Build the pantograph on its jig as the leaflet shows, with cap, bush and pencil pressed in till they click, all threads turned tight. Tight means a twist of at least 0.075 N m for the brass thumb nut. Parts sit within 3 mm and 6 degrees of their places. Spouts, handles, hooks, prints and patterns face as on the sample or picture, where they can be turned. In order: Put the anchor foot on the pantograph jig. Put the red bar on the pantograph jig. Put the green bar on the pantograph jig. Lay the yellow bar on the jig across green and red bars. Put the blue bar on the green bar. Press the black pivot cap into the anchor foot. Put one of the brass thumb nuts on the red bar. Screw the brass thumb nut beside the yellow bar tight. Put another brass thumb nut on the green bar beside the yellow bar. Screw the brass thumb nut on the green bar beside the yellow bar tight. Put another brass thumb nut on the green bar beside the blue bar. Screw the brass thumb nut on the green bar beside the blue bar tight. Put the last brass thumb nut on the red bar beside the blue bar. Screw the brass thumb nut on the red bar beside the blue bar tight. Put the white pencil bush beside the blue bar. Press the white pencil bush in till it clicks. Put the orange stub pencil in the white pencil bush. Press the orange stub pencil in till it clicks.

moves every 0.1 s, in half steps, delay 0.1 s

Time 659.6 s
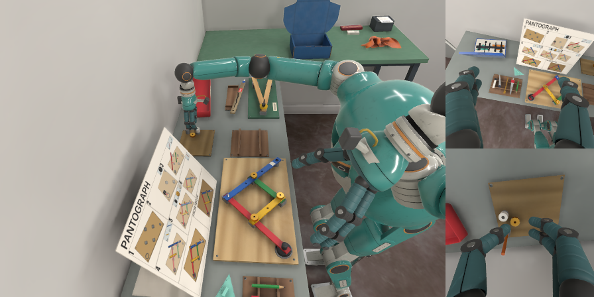C543 R454679487501600499497499400030t500476646i512523647m488523647e526627502 L529591317432574500494494600126t500575645i512426647m488426647e622589285

R490514512
R498508503502494501500
hold
hold
hold
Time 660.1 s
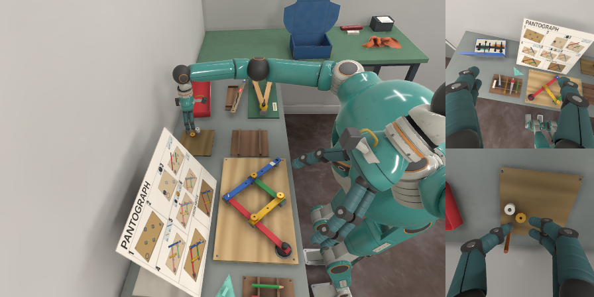C543 R452680489500600500505500400030t500476646i512523647m488523647e526628501 L529591317432574500494494600126t500575645i512426647m488426647e622589285

hold
R500506500500492500500
R498512499500484500500
R499528497500484500500
R501540498500486500500
R500546500
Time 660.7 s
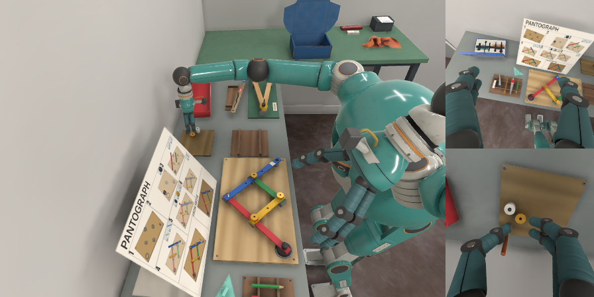C543 R452685488500600500515500401030t500476646i512523647m488523647e526631501 L529591317432574500494494600126t500575645i512426647m488426647e622589285

R500544500e502516501
R501532498e502510504
R500518500e502506501
R500508500
hold
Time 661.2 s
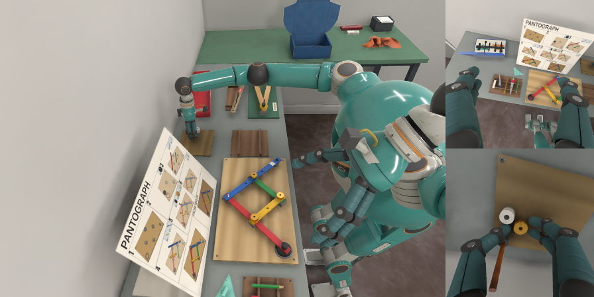C543 R452693489500600500517500401030t500476646i512523647m488523647e526633501 L529591317432574500494494600126t500575645i512426647m488426647e622589285

hold
Rt500504500i500496500m500495500
Rt500505500i500495500m500494500
Rt500505500i500495500m500494500
Rt500505500i500495500m500494500
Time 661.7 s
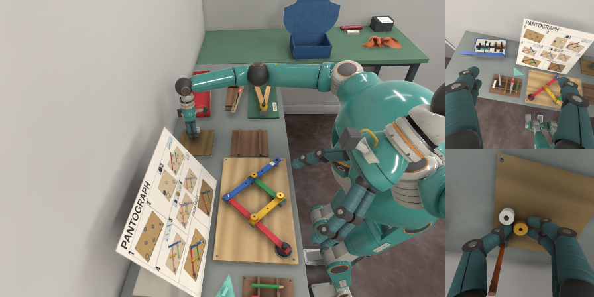C543 R452693488500600500517500401022t500480646i512519647m488518647e526634501 L529591317432574500494494600126t500575645i512426647m488426647e622589285

Rt500505500i500495500m500494500
Rt500500499i500495500m500499499
Rt500502500i500499500m500497499
Rt500507498i500497499m500494498
Rt500511496i500495497m500491497
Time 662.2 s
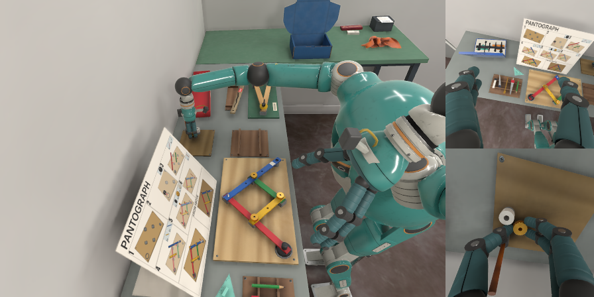C543 R452693488500600500517500401017t500481646i512515647m488516647e526633501 L529591317432574500494494600126t500575645i512426647m488426647e622589285

Rm500492497
Rt500508497i500495498
hold
hold
R500490500
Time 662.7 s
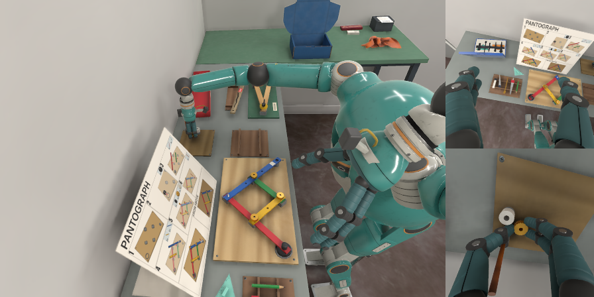C543 R452693488500600500517500401014t500483645i512515646m488515647e526634501 L529591317432574500494494600126t500575645i512426647m488426647e622589285

R501478498500498500500
R505456492499494502500
R514436483499486502500
R532422459500466500500
R548424431500448500500
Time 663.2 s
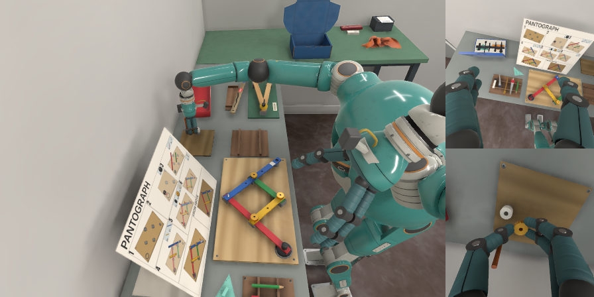C543 R455682485499600500525500403014t500483645i512515646m488515647e528628505 L529591317432574500494494600126t500575645i512426647m488426647e622589285

R556438408500436500500
R559454395500428500500t500509497i500494498m500490497e499478497
R556476389500426500500t500510496i500493498m500490496
R552492388500426500500t500511496m500489496
R547500385498424499500
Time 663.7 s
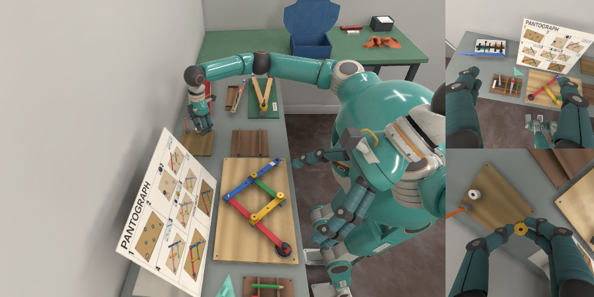C543 R469670459499600500577501437014t500483645i512515646m488515647e527624503 L529591317432574500494494600126t500575645i512426647m488426647e622589285

R544500385498424499500
R542500384500426500500
R542500382500426500500e481496430
R540500380498426499500e484492422
R538500384498426499500
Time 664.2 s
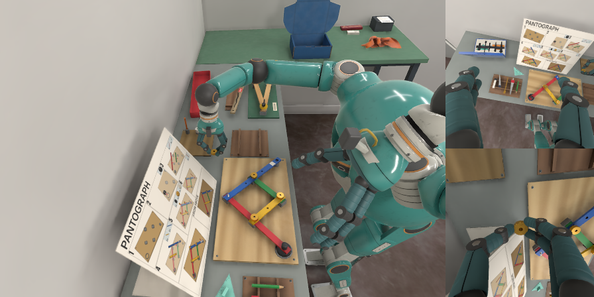C543 R481670427500600500600500503014t500483645i512515646m488515647e522624486 L529591317432574500494494600126t500575645i512426647m488426647e622589285

R536502383497426501500
R535508389499430502500
R528516410499444502500
R520522434497458501500
R509520465498476499500
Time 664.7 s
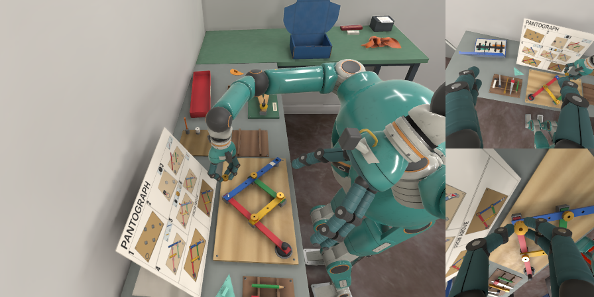C543 R489673399500600500580500559014t500483645i512515646m488515647e521626465 L529591317432574500494494600126t500575645i512426647m488426647e622589285

R503514488
hold
R500502500
hold
hold
hold
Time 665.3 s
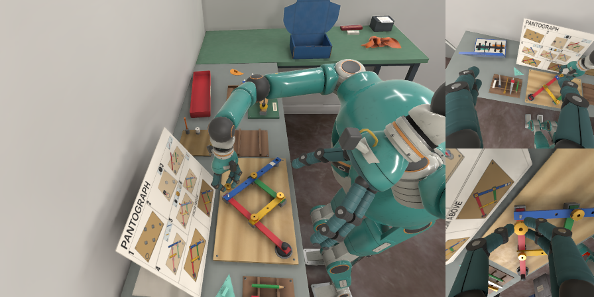C543 R490675396500600500576500565014t500483645i512515646m488515647e521627463 L529591317432574500494494600126t500575645i512426647m488426647e622589285

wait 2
R499502502499500502500
R498506503
R497516505
R498526503
R499530502
R500526500
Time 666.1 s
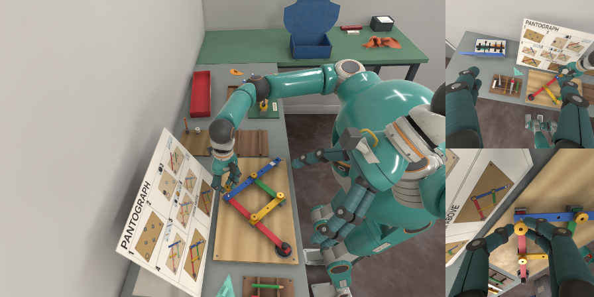C543 R489680396500600499576501565014t500483645i512515646m488515647e521630464 L529591317432574500494494600126t500575645i512426647m488426647e622589285

R500518500
R498512499
R498508499
R502504497
R504502498
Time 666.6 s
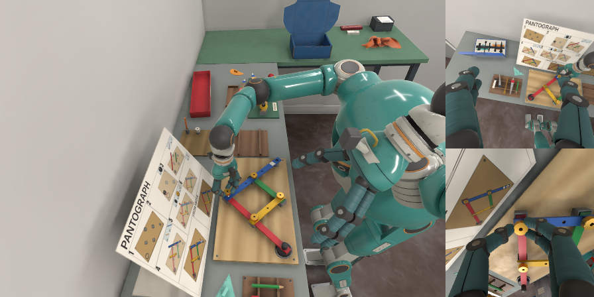C543 R489684396500600499576501565014t500483645i512515646m488515647e521631464 L529591317432574500494494600126t500575645i512426647m488426647e622589285

R504502501
R502502504
R499500504
R496500502
hold
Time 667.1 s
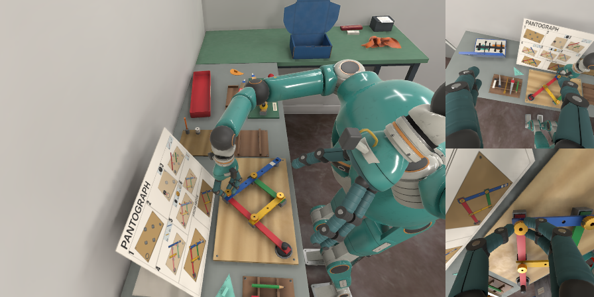C543 R489684397500600499576501565014t500483645i512514646m488515647e521632465 L529591317432574500494494600126t500575645i512426647m488426647e622589285

R499502497
hold
R499504497
R500506500
R502506501
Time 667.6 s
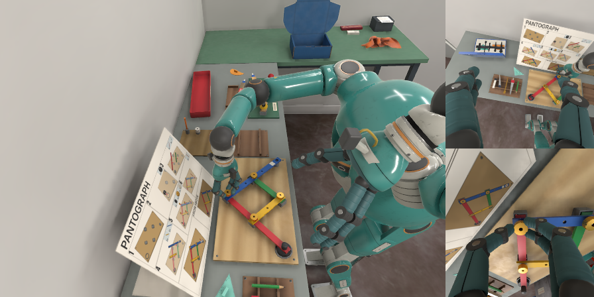C543 R489685396500600499576501565014t500483645i512514646m488515647e521632464 L529591317432574500494494600126t500575645i512426647m488426647e622589285

R500504500
R500502500
hold
hold
R499500502499528502500e498494506
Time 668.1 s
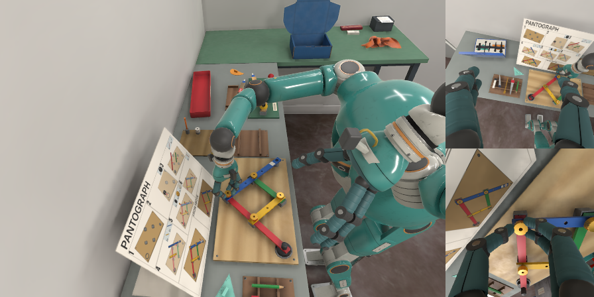C543 R489686396500600499576501565014t500483645i512514646m488515647e521633464 L529591317432574500494494600126t500575645i512426647m488426647e622589285

R499500502499560502500
R501500503500590500500
R502500501501608498500
R502500501502616501500
R502500501502616501500e500502500
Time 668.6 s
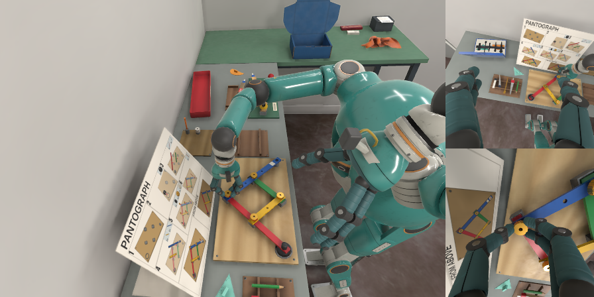C543 R489686397498600500600502499014t500483645i512514646m488515647e521633465 L529591317432574500494494600126t500575645i512426647m488426647e622589285

R503500499500618500500
R503500499500618500500
R503500499500618500500
R501500498500618500500e501502491
R501500498503616499500
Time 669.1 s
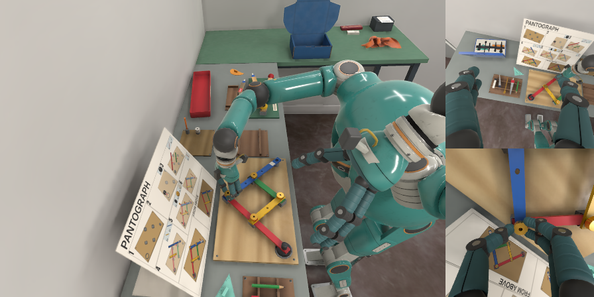C543 R490686397497600502545503411014t500483645i512514646m488515647e521635464 L529591317432574500494494600126t500575645i512426647m488426647e622589285

R502500497503618499500
R501502498500618500500
R499500497500614500500t500508497i500495498m500492498
R499500497502598501500t500503499i500498499m500497499
R499502497502576501500t500499500i500501500m500501500e501500496
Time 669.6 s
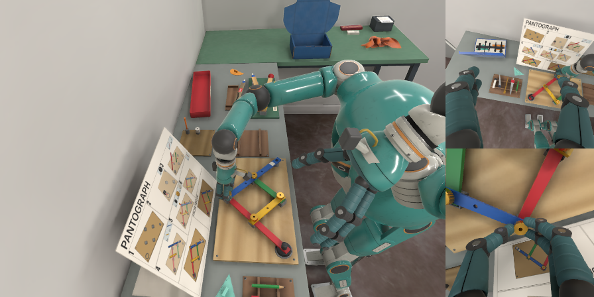C543 R490686396499600503444502417014t500483646i512514646m488515647e522637461 L529591317432574500494494600126t500575645i512426647m488426647e622589285

R500502500500544500500t500498500i500502500m500502500
Rt500497500i500504500m500504500
R500500500500502500500t500496500i500505500m500504500
Rt500496499i500507500m500506499
Ri500505500
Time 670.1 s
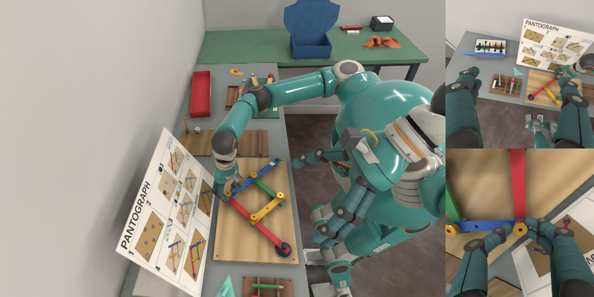C543 R490686396500600504424502435023t500478646i512518646m488519647e521637461 L529591317432574500494494600126t500575645i512426647m488426647e622589285

Rt500499500m500502500
hold
hold
R501498503497484501500
R499494504496462499500
R498496506497430501500
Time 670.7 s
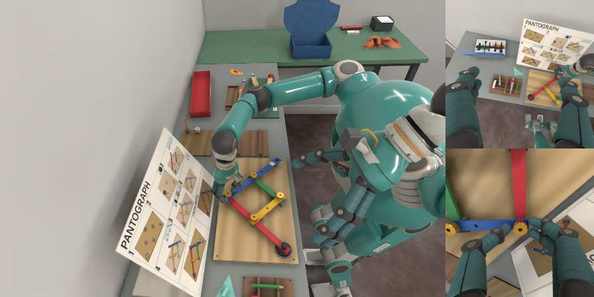C543 R490685396499600503430501429029t500476646i512522646m488522647e521637463 L529591317432574500494494600126t500575645i512426647m488426647e622589285

R499498502498400499500
R499500502498386499500
R497500501500384500500
R497500501500382500500e499486502
R498500499500382500500
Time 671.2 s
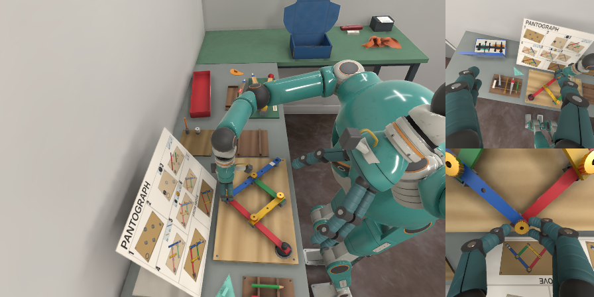C543 R490685397499600502517502401028t500476646i512522646m488522647e521635464 L529591317432574500494494600126t500575645i512426647m488426647e622589285

R497500501500382500500
R498502499501382498500
R497500498501382498500
R499500497498382499500e498488499
R499500497498382499500
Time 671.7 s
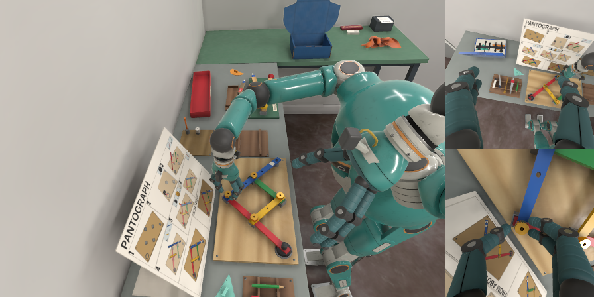C543 R489685396499600502595501470028t500476646i512522646m488522647e521633463 L529591317432574500494494600126t500575645i512426647m488426647e622589285

R499498497498382499500
R499500497500382500500
R499500497500388500500
R501502498500416500500
R501500498500446500500t500505500i500497501m500495500
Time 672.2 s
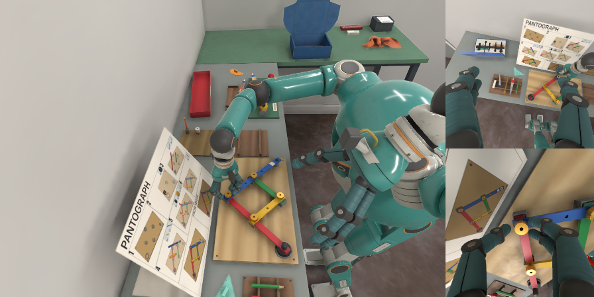C543 R489685396499600502574499567028t500476646i512522646m488522647e521632462 L529591317432574500494494600126t500575645i512426647m488426647e622589285

R500500500500470500500i500496501m500494500
R500500500500486500500t500505500i500495500m500494500
R500500500500498500500t500505500i500494500m500499500
R500500500500508500500t500505500i500494500e499494502
R499500502500530500500t500501500i500494500m500500499e499494502
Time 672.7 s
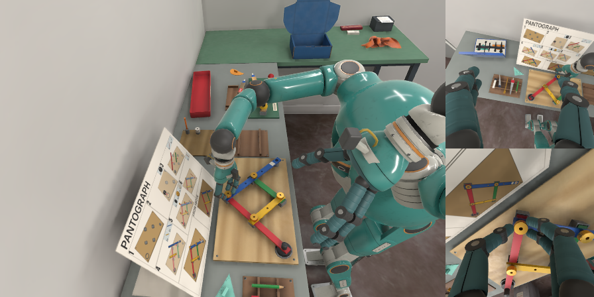C543 R489685396499600502561499580018t500483646i512517647m488519647e521631463 L529591317432574500494494600126t500575645i512426647m488426647e622589285

R499500502500554500500t500502499i500498499m500496499
R499500502500584500500t500505498i500497498m500494498
R499500502500606500500t500508497i500497498m500493498
R501500503500616500500i500496498m500493498
R501500503502616501500t500508497i500495498e501502503
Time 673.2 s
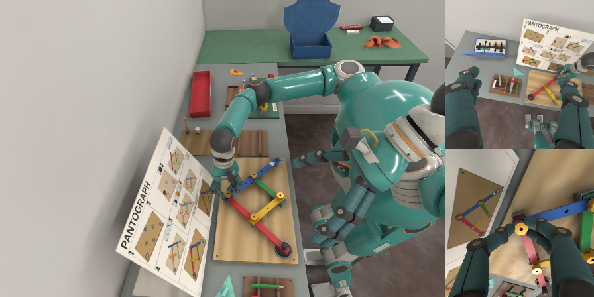C543 R489685396500600502598500522015t500484646i512515646m488518647e521633463 L529591317432574500494494600126t500575645i512426647m488426647e622589285

R501500503502618501500t500508497m500492498
R502500501501618503500i500494498
R502500501499618502500
R502500501500618500500e499502502
R502500501500618500500t500509496
